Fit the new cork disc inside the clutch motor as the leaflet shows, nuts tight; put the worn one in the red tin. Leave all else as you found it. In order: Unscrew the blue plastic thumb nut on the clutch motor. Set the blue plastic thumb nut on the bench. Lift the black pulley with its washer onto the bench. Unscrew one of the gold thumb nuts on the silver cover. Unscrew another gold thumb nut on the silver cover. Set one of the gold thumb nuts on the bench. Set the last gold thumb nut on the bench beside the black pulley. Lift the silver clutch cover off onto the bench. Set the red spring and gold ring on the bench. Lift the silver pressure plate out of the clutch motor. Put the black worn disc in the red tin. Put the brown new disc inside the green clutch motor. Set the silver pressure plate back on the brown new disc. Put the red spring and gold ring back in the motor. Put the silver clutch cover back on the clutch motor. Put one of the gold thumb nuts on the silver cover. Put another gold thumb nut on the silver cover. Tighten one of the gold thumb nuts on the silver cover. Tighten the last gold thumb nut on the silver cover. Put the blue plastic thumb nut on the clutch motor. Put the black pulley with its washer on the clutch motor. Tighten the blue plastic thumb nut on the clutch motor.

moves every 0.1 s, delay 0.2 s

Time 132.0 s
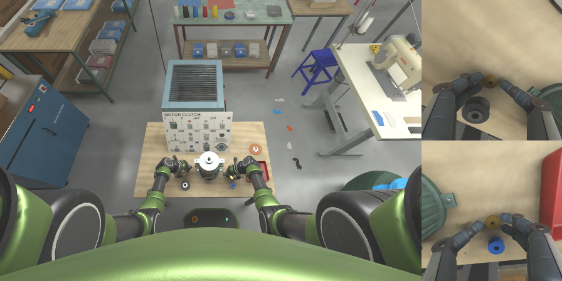C563 R532762318500600500600500495031t500476645i512524646m488524647e552653249 L455762325500600500587500549032t500525645i512476646m488476647e442654247 E500563

R511436499500512500500 L500430499
R513435500500510500500 L500430499
R514435500500509500500 L501430500
R514435500500509500500 L503430500
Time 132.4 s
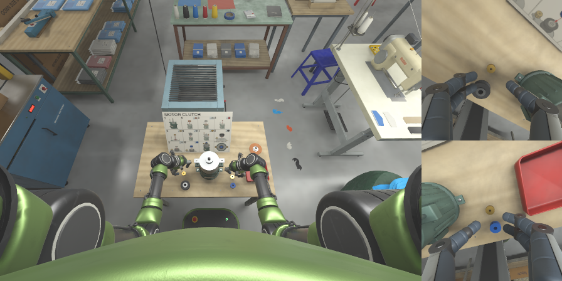C563 R534743319500600500598500480038t500472645i512527646m488527647e553653236 L455742325500600500587500549050t500534645i512467646m488466647e442653237 E500563

R514435499500509499500 L506431500
R514435499500509499500 L514433501
R514435499500509500500 L524437502
R514435499499509500500 L536444504
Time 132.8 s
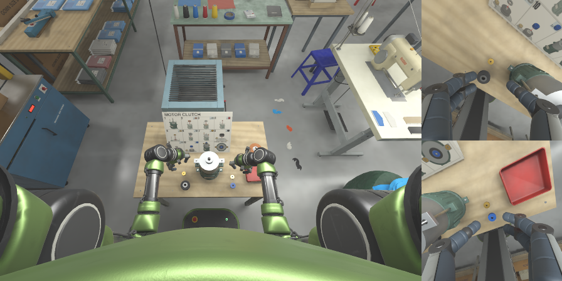C563 R539722319500600500595500469038t500472645i512527646m488527647e552652228 L456718325500600500587500549051t500534645i512466646m488466647e443653231 E500563

R514435499499509500500 L546451506
R514436499499509500500 L553457508
R514437500500508500500 L557460508
R513441499500508500500 L558461508
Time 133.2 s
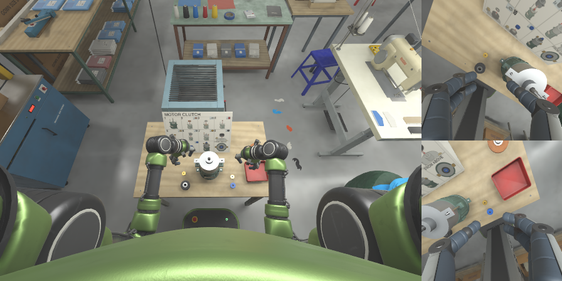C563 R543700319500600500592500460038t500472645i512527646m488527647e551652226 L466699327499600500587500549051t500534645i512466646m488466647e441653233 E500563

R511449499500507500500 L557462507
R507466499 L548468506
L538474504
R501494499 L525483503
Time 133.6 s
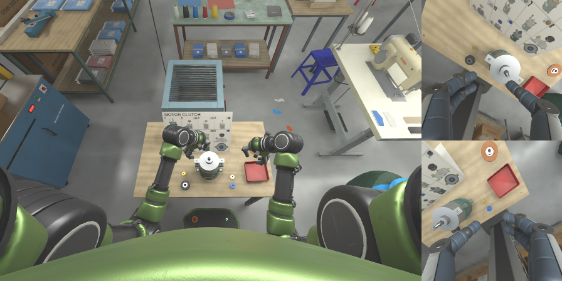C563 R548681319500600500587500451038t500472645i512527646m488527647e550653229 L485686329499600500587501549051t500534645i512466646m488466647e442654243 E500563

L516488501
L508494500
L504496500
hold
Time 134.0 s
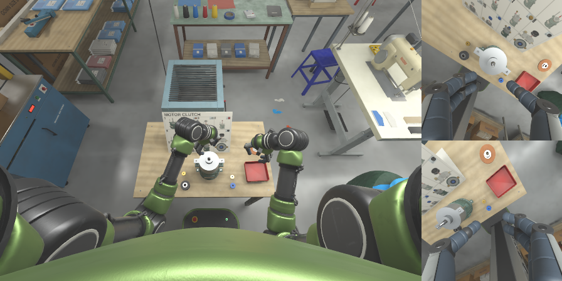C563 R549676319500600500586500450038t500472645i512527646m488527647e550653231 L495679331499600500587501549051t500534645i512466646m488466647e444653249 E500563

hold
hold
hold
R499504499e500504500 L499504499e500504499
R499510498e500511500 L499511498e500511499
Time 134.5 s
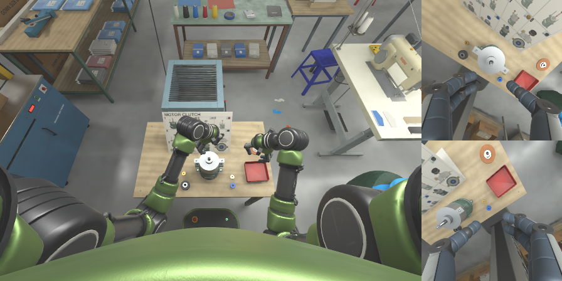C563 R549676319500600500586500450038t500472645i512527646m488527647e550653231 L496678331500600500587500549051t500534645i512466646m488466647e445653250 E500563

R499520498e500519500 L499520498e500520499
R500527499e500525499 L500527499e499525499
R500532499e500527498 L500532499e499527498
R500531499e500527499 L500531499e499527498
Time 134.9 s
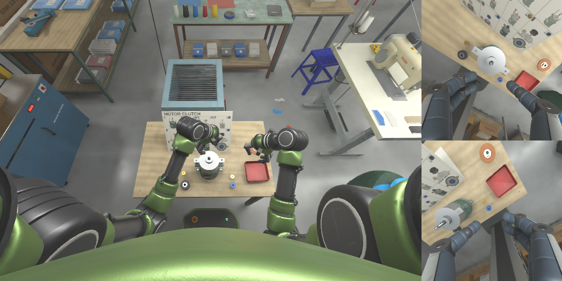C563 R549677319500600500586500450038t500472645i512527646m488527647e550653231 L496679331500600500587500549051t500534645i512466646m488466647e445653250 E500563

R500528499e500527499 L500528499e500527499
R500527499e500527500 L500526499e500527500
R499526499e500527500 L500526499e500527500
R499526499e500527501 L499526499e500527500
